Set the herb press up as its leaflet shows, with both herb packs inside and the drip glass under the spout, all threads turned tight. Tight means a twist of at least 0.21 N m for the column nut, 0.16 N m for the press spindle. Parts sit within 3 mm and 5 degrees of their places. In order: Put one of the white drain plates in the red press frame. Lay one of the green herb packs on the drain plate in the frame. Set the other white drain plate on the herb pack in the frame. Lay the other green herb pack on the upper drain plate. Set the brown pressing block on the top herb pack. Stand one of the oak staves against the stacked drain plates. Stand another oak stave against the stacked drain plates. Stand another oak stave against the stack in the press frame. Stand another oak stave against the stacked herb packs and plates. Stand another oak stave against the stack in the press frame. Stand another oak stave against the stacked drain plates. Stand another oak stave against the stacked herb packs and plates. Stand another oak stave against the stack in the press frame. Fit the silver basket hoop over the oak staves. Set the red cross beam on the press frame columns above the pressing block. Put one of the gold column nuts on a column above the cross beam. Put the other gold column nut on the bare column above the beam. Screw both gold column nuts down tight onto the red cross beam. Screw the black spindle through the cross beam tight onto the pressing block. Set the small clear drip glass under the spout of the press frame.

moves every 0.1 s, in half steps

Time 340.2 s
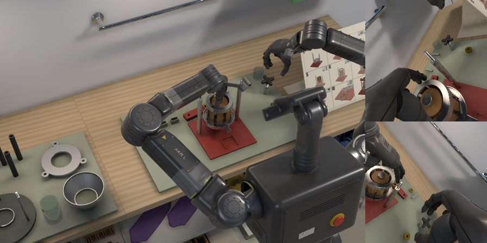C548 R577791575500600500429500570043t515518624i524576625m506576625r490540566l479539560e667774552 L530816564500600502474502403096t515512623i524395624m506394626r490460566l478461560e470758482

R442538531500482500500
R412558543501470503500 L499496497
R392572545501462503500e424534536 L499486497
R379578539503454503500e412536535 L497458497
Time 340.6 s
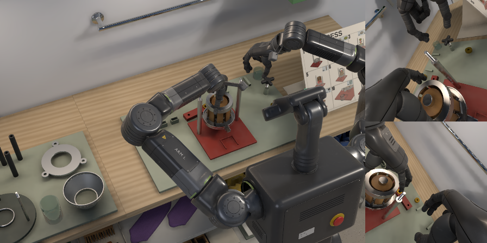C548 R560803584499600499416500554043t515518624i524576625m506576625r490540566l479539560e656779557 L530815564500600502474502403096t515512623i524395624m506394626r490460566l478461560e470757481

R376578527503450503500e400540531 L488428488500498500500
R373578513502448505500e396546525 L464408468500494500500
R373580504502448505500e388550519 L436406447500492500500
R371582498502448505500e381552510 L412416429500490500500
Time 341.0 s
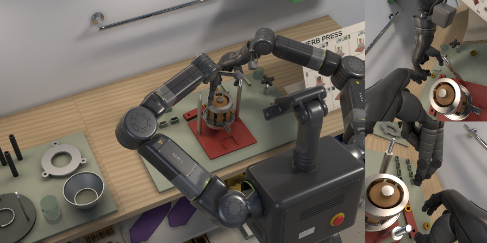C548 R536819587497600499402498522043t515518624i524576625m506576625r490540566l479539560e636787562 L522798557500600502478502403096t515512623i524395624m506394626r490460566l478461560e467752473

R375584494502452505500 L397434418498490499500
R384588493502458505500 L389448412498490499500e449512391
R406586494503466503500 L389458410498490499500e453524391
R440576497503476503500 L388462409497488501500e461528392
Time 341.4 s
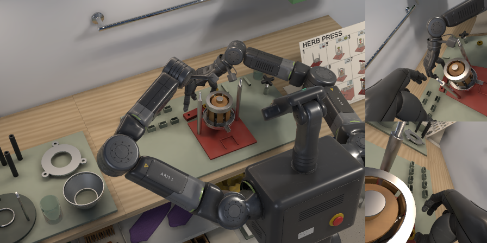C548 R515836586496600499400496495043t515518624i524576625m506576625r490540566l479539560e614797561 L500789540501600502485502401096t515512623i524395624m506394626r490460566l478461560e457754452

R473554496503486503500 L389468410497490501500e467538399
R494526499 L393470412497492501500
R501506498 L410480424497494501500
L436498447497494501500
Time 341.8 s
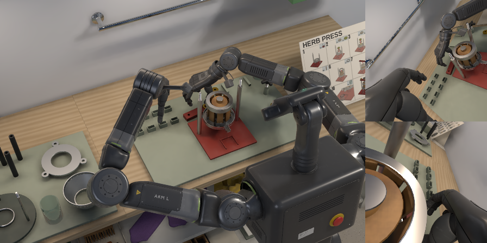C548 R512841586495600499401495491043t515518624i524576625m506576625r490540566l479539560e609801560 L482784526500600501490501401096t515512623i524395624m506394626r490460566l478461560e451762433

L462508472
L485508489
hold
hold
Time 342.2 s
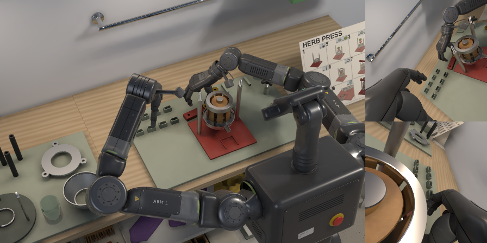C548 R512841586495600499401495491043t515518624i524576625m506576625r490540566l479539560e609801560 L477786522500600500491500400096t515512623i524395624m506394626r490460566l478461560e450766429

hold
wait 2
R504496502 L506496501
hold
hold
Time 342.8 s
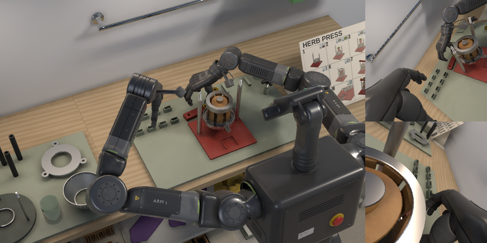C548 R513841586495600499401495491043t515518624i524576625m506576625r490540566l479539560e609801560 L477785522500600500491500400096t515512623i524395624m506394626r490460566l478461560e450765430

hold
R501508498 L503498499t500495502i500504501m501501500
R500518500 Lt500489502i500511501m501507500
R500524500 Lt500486501i500515501m500512500
R502518501 Li500512500m500511500
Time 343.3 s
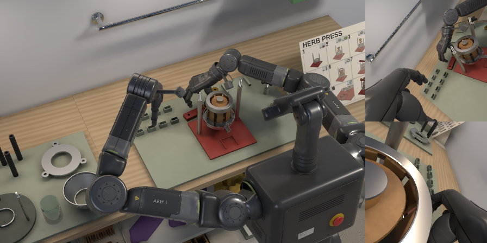C548 R512844586495600499401495491043t515518624i524576625m506576625r490540566l479539560e609802559 L477786522500600500491500400083t515501625i524406626m507401626r490460566l478461560e450765430

R503512499 Lt500492499i500511500m500511500
R503506499500502500500 Lt500490500i500512500m500512500
R506504505500512500500t499500500 Lt500486500i500512500m500512500
R510502511498522499500 Lt500488500i500505500m500512500
